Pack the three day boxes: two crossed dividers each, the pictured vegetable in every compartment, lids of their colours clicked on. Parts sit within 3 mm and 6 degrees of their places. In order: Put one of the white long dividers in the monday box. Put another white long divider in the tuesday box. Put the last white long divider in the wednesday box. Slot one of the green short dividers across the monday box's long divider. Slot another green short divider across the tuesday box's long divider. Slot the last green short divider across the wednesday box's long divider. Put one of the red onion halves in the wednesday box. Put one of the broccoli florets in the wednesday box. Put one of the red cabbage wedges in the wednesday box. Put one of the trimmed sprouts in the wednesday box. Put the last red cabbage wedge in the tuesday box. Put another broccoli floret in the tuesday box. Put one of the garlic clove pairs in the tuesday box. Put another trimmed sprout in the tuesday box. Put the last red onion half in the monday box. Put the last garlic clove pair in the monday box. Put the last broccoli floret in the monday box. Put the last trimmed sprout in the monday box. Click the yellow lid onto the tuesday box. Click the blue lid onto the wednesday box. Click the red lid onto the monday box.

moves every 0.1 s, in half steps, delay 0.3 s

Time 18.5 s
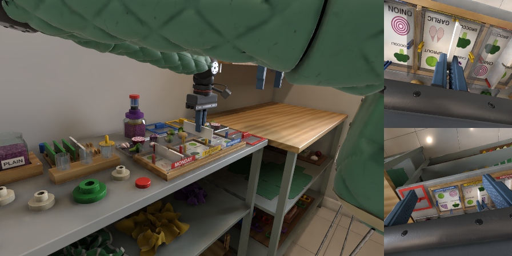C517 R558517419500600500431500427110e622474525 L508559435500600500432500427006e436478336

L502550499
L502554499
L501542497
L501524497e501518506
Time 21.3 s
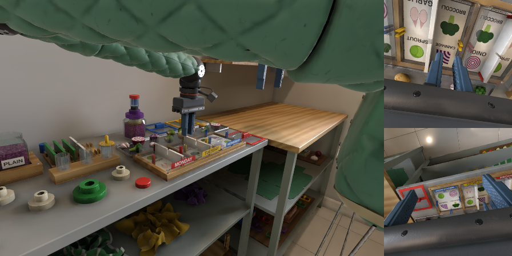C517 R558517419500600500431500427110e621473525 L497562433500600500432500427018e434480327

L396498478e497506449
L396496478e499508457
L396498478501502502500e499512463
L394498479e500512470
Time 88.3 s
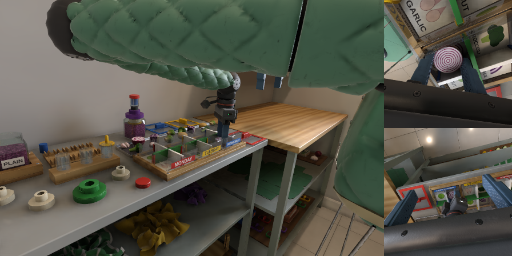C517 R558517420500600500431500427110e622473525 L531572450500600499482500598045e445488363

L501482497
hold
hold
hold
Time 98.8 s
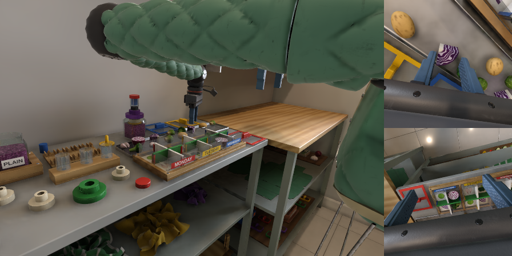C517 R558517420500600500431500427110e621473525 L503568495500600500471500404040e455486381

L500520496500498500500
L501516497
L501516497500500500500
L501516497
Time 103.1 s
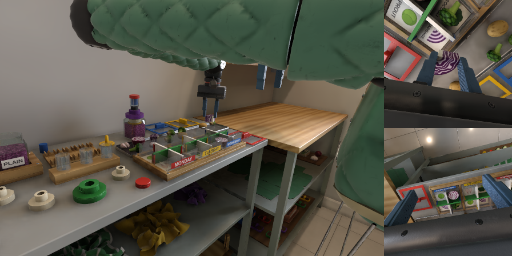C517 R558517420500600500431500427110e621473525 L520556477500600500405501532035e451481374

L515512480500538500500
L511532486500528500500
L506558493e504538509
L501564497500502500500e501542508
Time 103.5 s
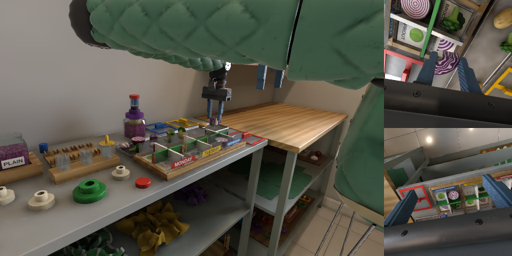C517 R558517420500600500431500427110e621473525 L525558473500600500419500558035e450481373

L498550496e503536507
L501528497e502522504
hold
L501496497
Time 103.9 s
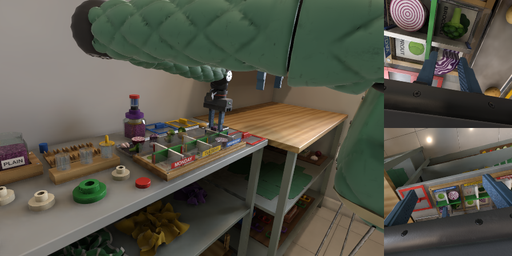C517 R558517419500600500431500427110e622473525 L526567471500600499427500568035e451488374

hold
hold
L501498497502500499505
hold
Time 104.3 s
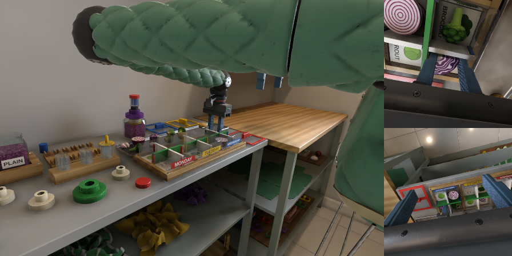C517 R558517419500600500431500427110e621473525 L526573471500600500427500568035e451489375

hold
hold
hold
hold
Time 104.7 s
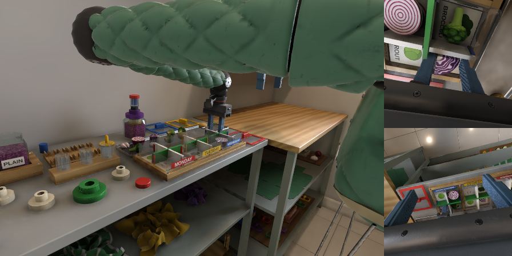C517 R558517420500600500431500427110e621473525 L526573471500600500427500568040e451490374

L499468498
L500442500
L501440522500496500500
L503454547500490500500
L504474575500486500500e536498556
L505488590500486500500e545506568
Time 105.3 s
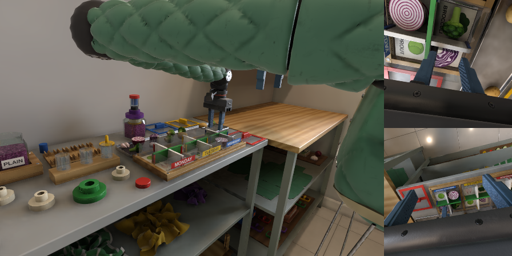C517 R558517420500600500431500427110e621473525 L526565472500600500426500568040e450487374

L505496596500484500500e552512573
L505498596500482500500e552518569
L506496598503482501500e560516572
L505498596503484501500e561518569
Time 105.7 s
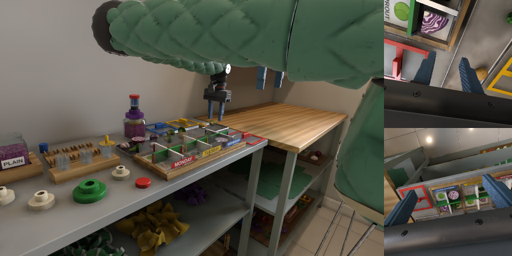C517 R558517420500600500431500427110e622473525 L527561489500600499420501560040e457484384

L506502593501484502500e565526568
L503502591503484501500e567524569
L504518575503486501500e563530558
L502524560502488499500e557530549
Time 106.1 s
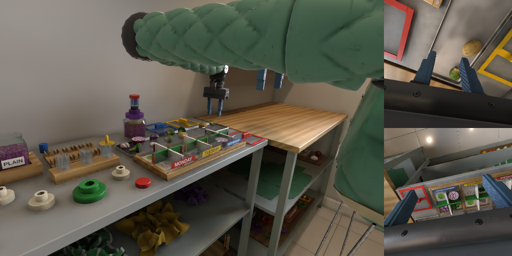C517 R558518419500600500431500427110e621473525 L528561508500600499414501550040e469486398

L500524530502492499500e536528532
L500522509503496501500e520528515
L500512500
hold
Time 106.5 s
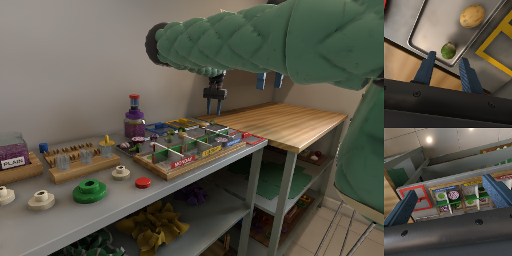C517 R558517420500600500431500427110e621473525 L529565527501600499408501540040e481490410

hold
hold
hold
hold
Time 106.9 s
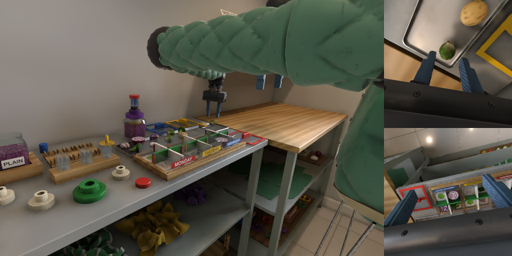C517 R558517419500600500431500427110e621472525 L529568527500600500408500539040e482492411

L500520496500506500504
L502542495500510500500
L503544497500508500500
L501530497
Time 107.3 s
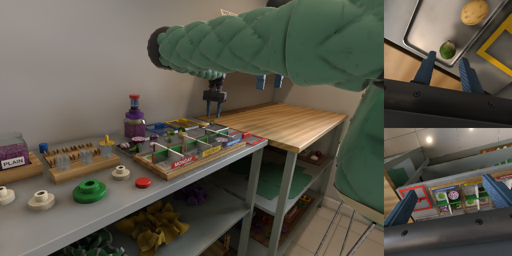C517 R558517420500600500431500427110e621473525 L529569528500600500408500540040e482492411

L501514497
hold
hold
hold
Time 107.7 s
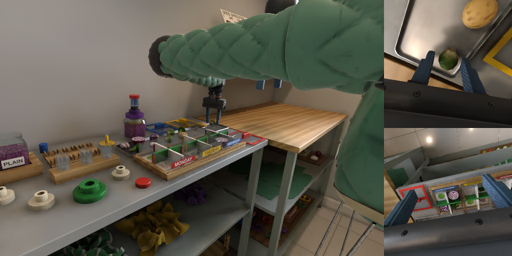C517 R558517420500600500431500427110e621473525 L529577527500600500410500544044e483497411

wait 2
L499498498500500500480
hold
L500496496
hold
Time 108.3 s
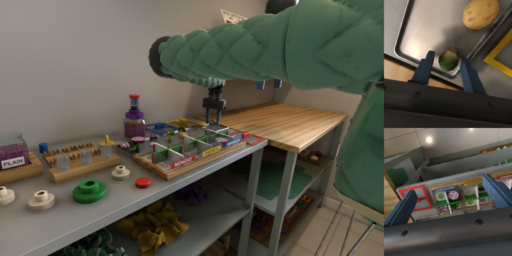C517 R558517420500600500431500427110e621473525 L529578527500600500410500544044e483498411

hold
hold
L501484497
L501464497
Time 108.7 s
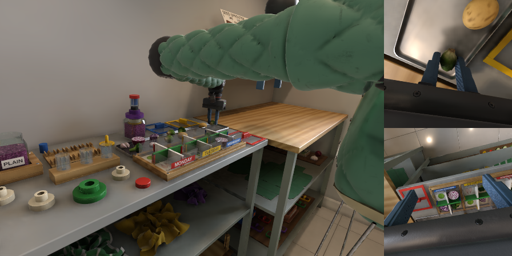C517 R558517420500600500431500427110e621473525 L529578527500600500410500544026e483498411

L500438491500502500500
L504416479500506500500e490466493
L509420455500510500500e477460482
L513444425500510500500e461470467
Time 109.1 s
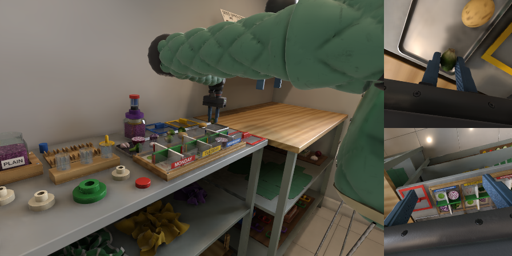C517 R558517420500600500431500427110e621473525 L529575527500600500410500544026e483497411

L516470403500510500500
L519486393500512500500
L521496393497512499500
L521500393497512499500e457502451
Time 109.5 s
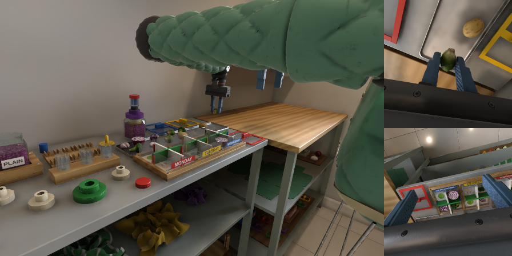C517 R558517420500600500431500427110e621472525 L531560518500600500413500549026e476487405

L521500394499512498500e459500450
L521498393500512500500e460500450
L520498391498510501500e464506453
L520498391497510499500e466506452
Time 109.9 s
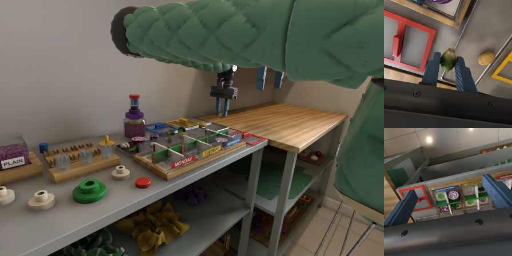C517 R558517420500600500431500427110e621473525 L535559493500600500418500558026e464485393

L519506404499510498500e470506456
L516520421500510500500
L510538448
L505564476497502499500
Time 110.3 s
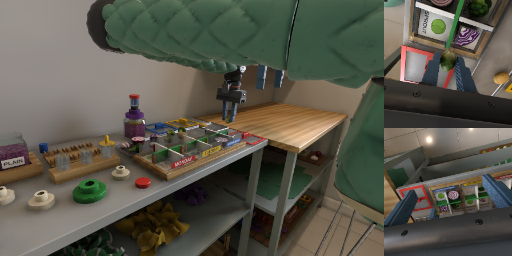C517 R558517419500600500431500427110e621473525 L540559470500600500423500564026e455483381

L501568493
L501552497
L501526497
hold
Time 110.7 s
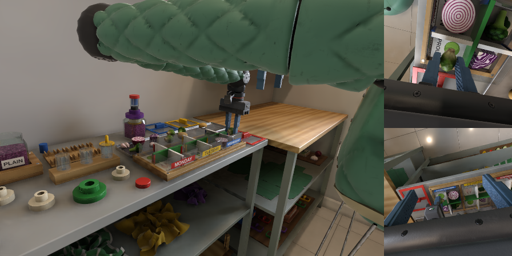C517 R558517419500600500431500427110e622473525 L541567462500600500426500567026e452488377

hold
hold
L499498498
L499498498500500500511
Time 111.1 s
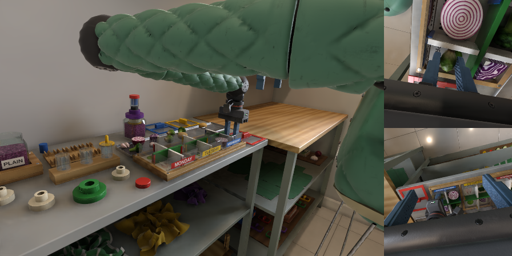C517 R558517420500600500431500427110e621473525 L542575462500600500426501567026e452493377

hold
hold
hold
hold
hold
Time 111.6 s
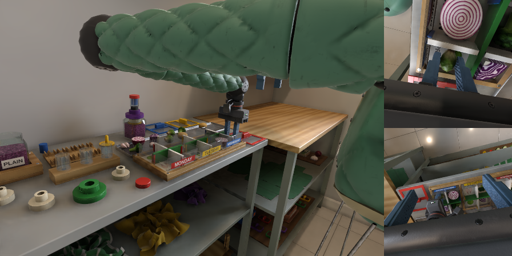C517 R558517420500600500431500427110e621473525 L541575462500600499426501567035e452493377

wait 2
L501460497
L497426497500498500500
L476428495500490500500
L450454491500480500500
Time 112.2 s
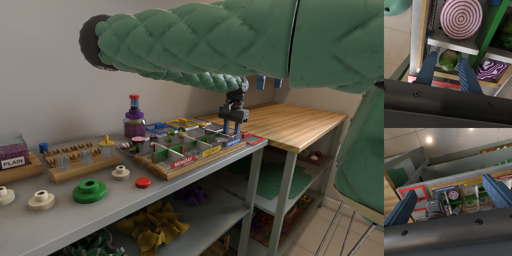C517 R558517420500600500431500427110e621473525 L541575462500600499426501567037e452493377

L424472492502470499500
L409488492500466500500
L404496490500464500500
L404498490500464500500e476502445
